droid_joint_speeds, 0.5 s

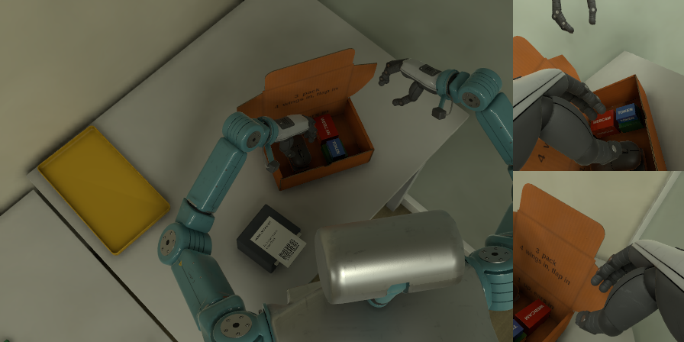R joints 55 50 -21 108 70 -69 22, 576 -239 1013, 14 40 -91, 92 27 27, 40, tips 15 19 124, 21 74 126, 4 74 125. L joints 65 17 -43 93 69 -76 -8, 532 -9 930, -8 -22 -97, -44 88 -17, 43, tips 15 -18 124, 21 -75 125, 4 -77 125. Torso joints 234. Base. Camera -43 236 2180, 39 -9 -92, -25 -97 -1

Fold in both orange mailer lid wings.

[0.11, -0.19, 0.02, -0.66, 0.25, 0.01, -0.15, 0.58, 0.000, 0.000, 0.000, 0.000, 0.000, 0.000, 0.000, 0.000, 0.000, -0.74, 0.65, 0.74, 0.72, -0.10, 0.34, 1.18, 0.57, 0.000, 0.006, 0.000, 0.000, -0.004, 0.000, 0.000, 0.000, 0.000, 0.000, 0.000, 0.000, 0.000]
